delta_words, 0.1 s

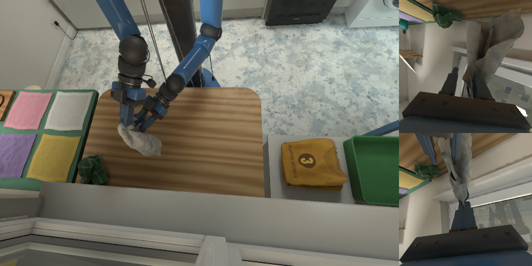R -309 518 223, -35 61 -71, 90 0 -44, 2. L -324 644 257, -67 14 -73, 74 0 -67, 35. Base. Camera 1028, -11 94 32, 99 12 0

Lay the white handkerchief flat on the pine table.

R open 1 L right 0 tipaway 0 close 11 B500500500
